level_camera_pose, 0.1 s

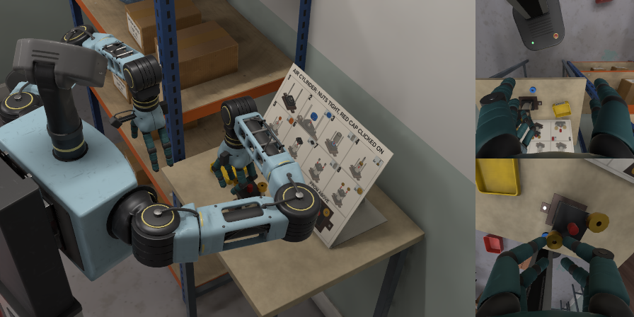R -3 1125 1080, -6 100 -6, 76 0 -65, 22, tips 19 -19 130, 19 19 130, -19 17 130, -19 -17 130. L -202 1023 1102, 0 100 0, -48 0 88, 112, tips 19 66 131, 19 -66 131, -19 -66 131, -19 66 131. Base. Camera 1255, 0 69 72, 100 -1 0
R499781520494600494576500435022t500500500i500500500m500500500r500500500 L450756525500600500452500588112t500500500i500500500m500500500r500500500 B500500500

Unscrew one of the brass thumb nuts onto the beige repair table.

R499781520494600494576500435020t500502499i500496499m500497499r500503499 L450756526
